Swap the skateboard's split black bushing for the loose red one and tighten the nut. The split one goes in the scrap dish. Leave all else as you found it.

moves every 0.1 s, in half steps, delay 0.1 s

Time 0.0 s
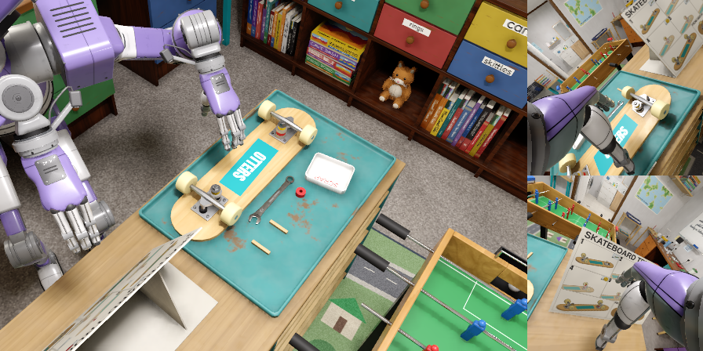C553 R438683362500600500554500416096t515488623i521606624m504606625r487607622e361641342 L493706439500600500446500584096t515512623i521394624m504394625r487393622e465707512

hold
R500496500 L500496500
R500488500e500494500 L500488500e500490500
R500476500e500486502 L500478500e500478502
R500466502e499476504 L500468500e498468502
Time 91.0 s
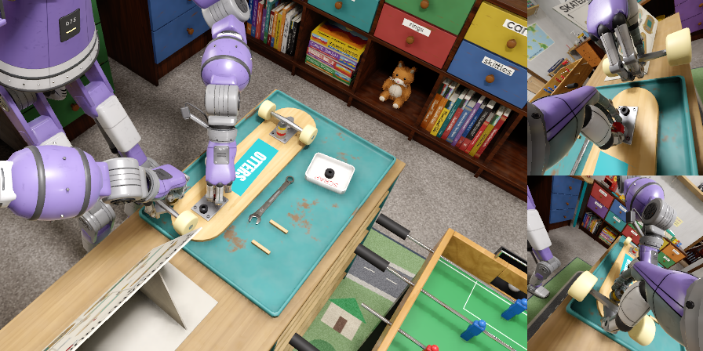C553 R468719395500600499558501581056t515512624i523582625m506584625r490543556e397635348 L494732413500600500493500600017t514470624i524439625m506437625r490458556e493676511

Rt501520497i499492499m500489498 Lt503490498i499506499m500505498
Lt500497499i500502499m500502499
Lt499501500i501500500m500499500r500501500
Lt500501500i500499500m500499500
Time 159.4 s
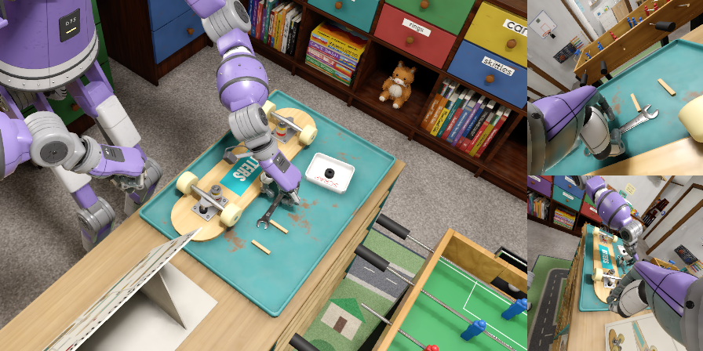C553 R451700391500600500591501541000t515541624i524550625m506550625r490541561e368625348 L531739413500600500412500548010t517471606i518436608m506457574r490460566e494676498

L500526500
L498514500
L500506500
Li500499501
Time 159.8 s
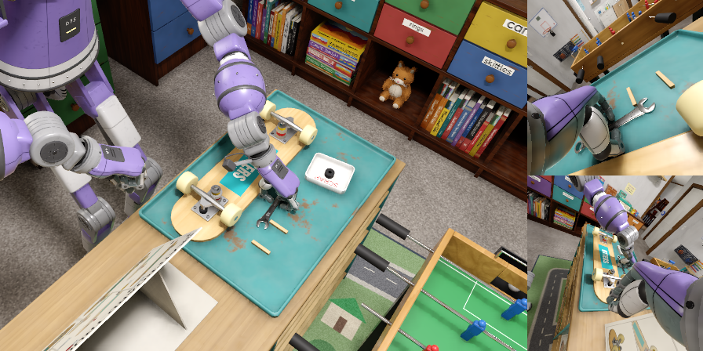C553 R451700391500600500591501541000t515541624i524550625m506550625r490541561e368625348 L531744414500600500412500547010t517471606i518436607m506457574r490460566e492678497

Lt501500500
Lt501497500i500502501
Lt500495500i500504501
hold
Lt500501500i501505500
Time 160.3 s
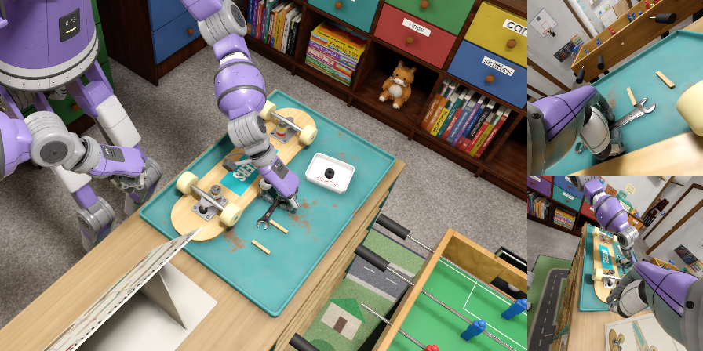C553 R451701391500600500591501541000t515541624i524550625m506550625r490541561e368625348 L531744413500600500412500547007t518469606i518437607m506457574r490460566e492678497

hold
Li500505500
L496504503i500504500
Li500505500
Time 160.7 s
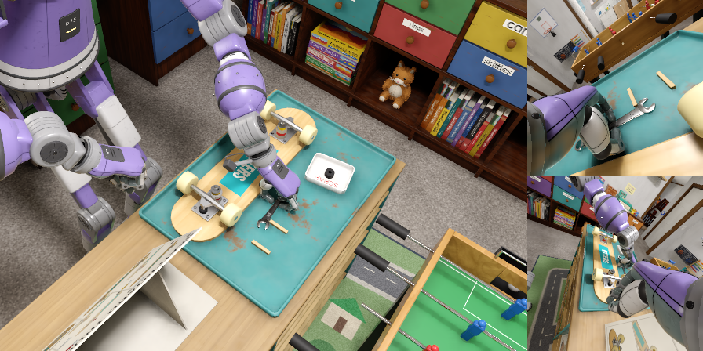C553 R451701391500600500591501541000t515541624i524550625m506550625r490541561e368625348 L532744413500600499412501547006t517470606i518440607m506457574r490460566e492678497

Lt500499500i500501500
Lt500497499i500502499m500500499r500500499
Lt500496498i500502498m500500497r500500497
Lt500496499i500504499
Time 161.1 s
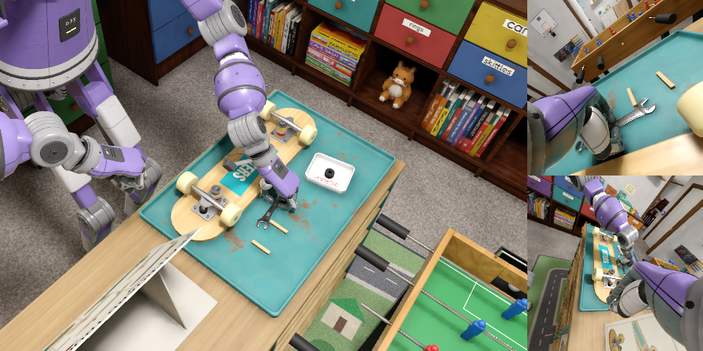C553 R451701391500600500591501541000t515541624i524550625m506550625r490541561e368625348 L531744413500600499412501547004t518468606i518442607m506457574r490460566e492678497

Lm500500497r500500497
Lm500500497r500500497
Li501504499m500500497
Lm500500497r500500497
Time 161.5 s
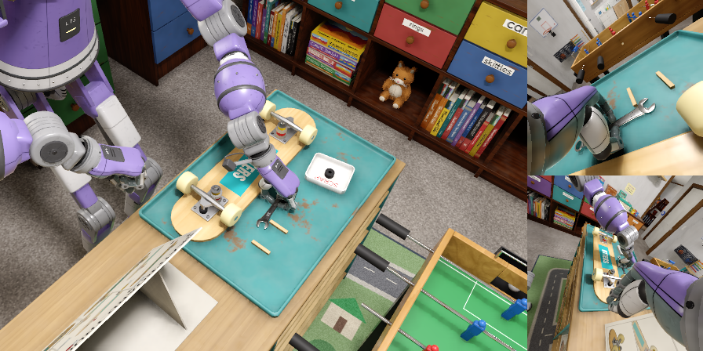C553 R451700391500600500591501541000t515541624i524550625m506550625r490541561e368625348 L531744414500600499412500547002t517466606i518442607m506456569r490460562e492678497

Lm500500497
hold
Lt500498499m500499498r500499498
L498498500
L498490500
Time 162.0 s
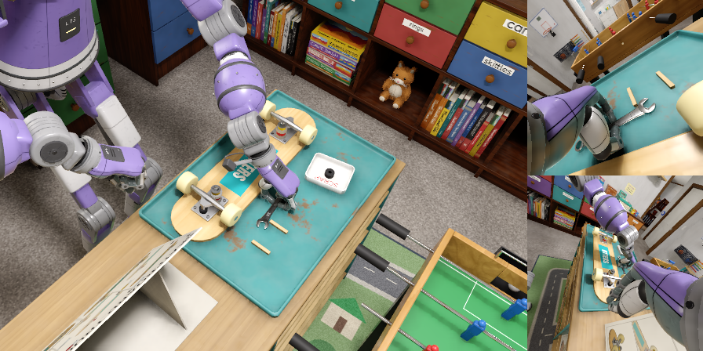C553 R451700391500600500591501541000t515541624i524550625m506550625r490541561e368625348 L531744414500600500412500547002t518466606i519442608m507456566r490459559e492678497

L500484500
L502478500
L500466498
L499458490500502500500
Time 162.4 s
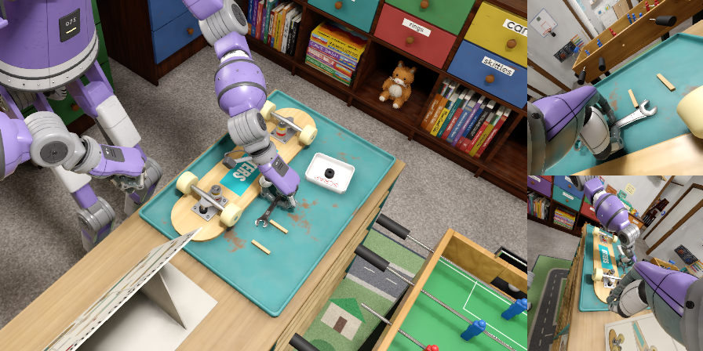C553 R451700391500600500591501541000t515541624i524550625m506550625r490541561e368625348 L531741414500600500412500547002t518466606i519443608m507455565r490459558e493677498

L495466466500506500500e513486478
L494484444500510500500
L491494428500512500500
L489500427500512500500
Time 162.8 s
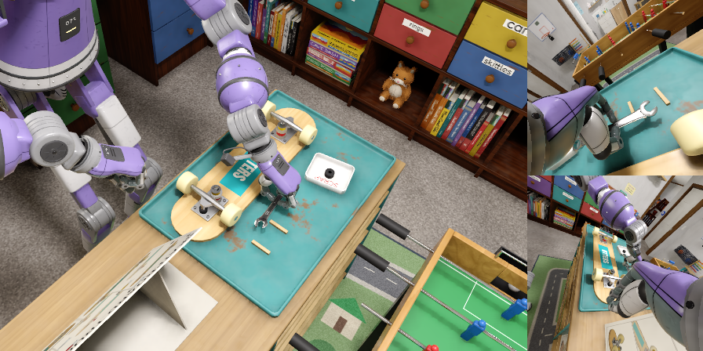C553 R451700391500600500591501541000t515541624i524550625m506550625r490541561e368625348 L530735408500600500413500550002t518466606i519443608m507455565r490459558e495675494

L489504427500512500500
L490510435500510500500
L493518453500508500500
L497528478
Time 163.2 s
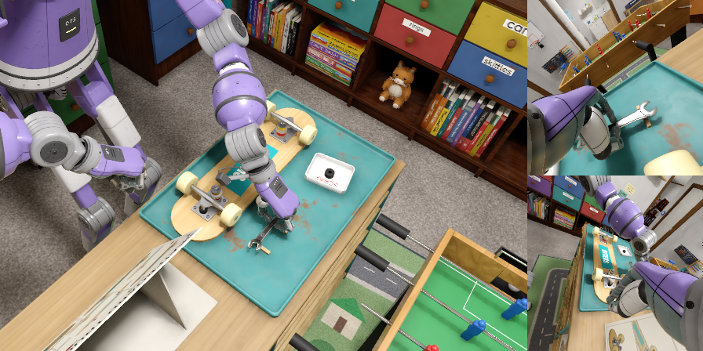C553 R451700391500600500591501541000t515541624i524550625m506550625r490541561e368625348 L528736393500600500418500557002t518466606i519443608m507455565r490459558e493673480

L499530494
L500526498
L500516500
hold
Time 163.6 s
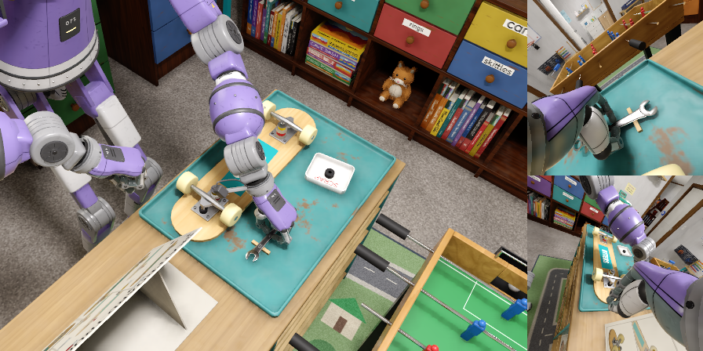C553 R451700391500600500591501541000t515541624i524550625m506550625r490541561e368625348 L528742390500600500419500558002t518466606i519443608m507455565r490459558e490673475

hold
L500504502i500503499m500500499r500499500
Lt500499500i500501500m500500499
Lt500501500i500499500m500500501r500501500
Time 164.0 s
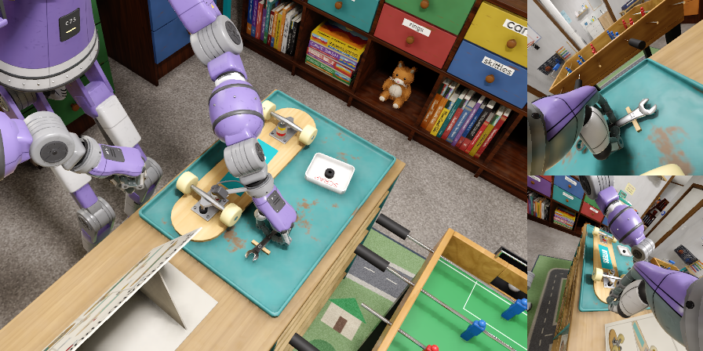C553 R451700391500600500591501541000t515541624i524550625m506550625r490541561e368625348 L528742390500600500419500558002t517466606i519443608m507455565r490458558e490673475

Lt500502500i500499500m500500501r500501500
Lt500503501i500498500
Lt500503501i500498500
Lt500505501i500494500m500500501r500500501
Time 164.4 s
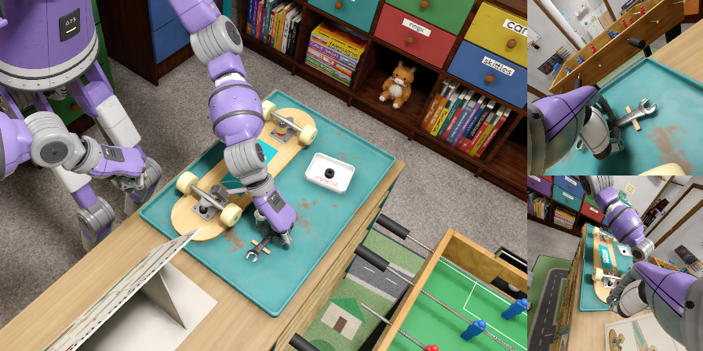C553 R451701391500600500591501541000t515541624i524550625m506550625r490541561e368625348 L528742390500600500419500558005t517468606i519441608m507455565r490459558e490674475

Lt500502500i499495500m500501505r500501505
Lm500500506r500501506
Lm500500506r500501506
Lm500500504
